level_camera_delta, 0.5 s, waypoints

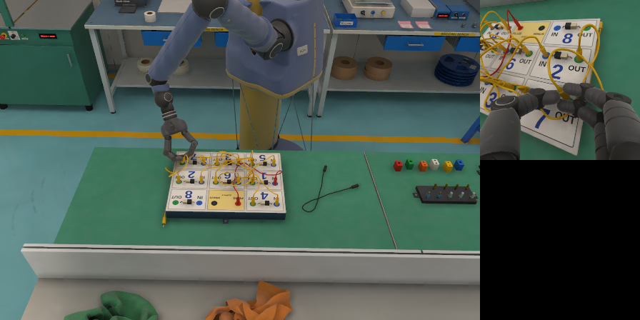R -215 1115 1190, 32 76 -57, -95 24 -22, 0, tips 0 -11 158, 15 14 161, -15 6 159. Base. Camera 1194, 1 68 73, 100 -2 0

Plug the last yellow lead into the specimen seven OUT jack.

R500508506501500501500t500505497i500489494m500505503 B500500500
